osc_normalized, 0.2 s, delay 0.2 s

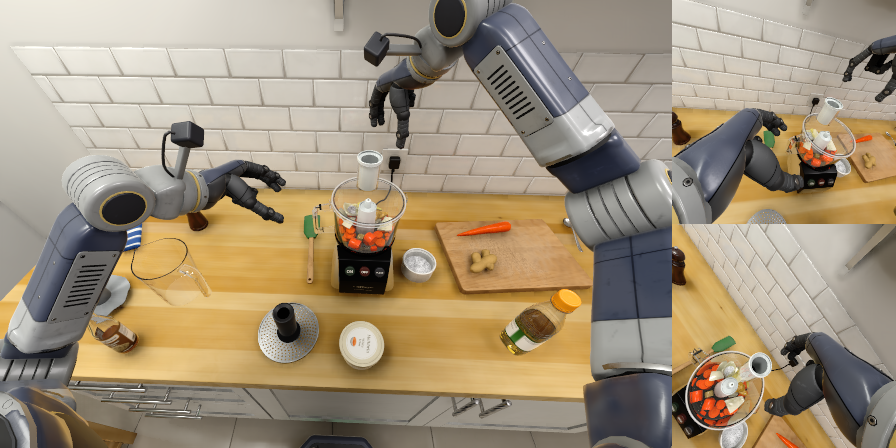R 616 -81 400, 3 -3 -100, 92 40 2, 74, tips 15 2 125, 24 91 125, 6 92 125, -10 40 66, -21 39 59. L 483 125 330, 13 -73 -67, -98 -17 0, 75, tips 15 -2 125, 24 -92 125, 6 -92 126, -10 -40 66, -21 -39 60. Base. Head 2 46. Camera 115 4 654, 69 2 -72, 4 -100 0

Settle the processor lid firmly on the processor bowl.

[-0.043, -0.064, 0.037, 0.000, 0.000, 0.000, -0.55, 0.000, 0.000, 0.000, 0.000, 0.000, 0.000, 0.000, 0.000, 0.000, 0.000, 0.000, 0.000, 0.000, 0.000, 0.000, 0.000, 0.000, 0.000, 0.000, 0.000, 0.000, -0.56, 0.000, 0.000, 0.000, 0.000, 0.000, 0.000, 0.000, 0.000, 0.000, 0.000, 0.000, 0.000, 0.000, 0.000, 0.000, 0.000, 0.000, 0.000, 0.000, 0.000]
